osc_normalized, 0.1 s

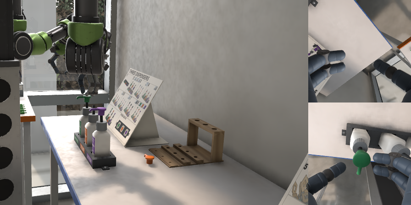R 306 105 197, -7 0 -100, -14 -99 1, 43, tips 0 -31 129, 12 29 130, -12 29 130. L 367 386 242, 0 0 -100, -34 94 0, 45, tips 0 32 130, 12 -31 131, -12 -31 131. Base. Camera -479 -1051 464, 69 69 -20, 71 -70 5

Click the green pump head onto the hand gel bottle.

[0.000, 0.000, 0.000, 0.000, 0.000, 0.000, 0.31, 0.000, 0.000, 0.000, 0.000, 0.000, 0.000, 0.000, 0.000, 0.000, 0.000, 0.000, 0.000, 0.000, 0.000, 0.000, 0.28, 0.000, 0.000, 0.000, 0.000, 0.000, 0.000, 0.000, 0.000, 0.000, 0.000, 0.000, 0.000]
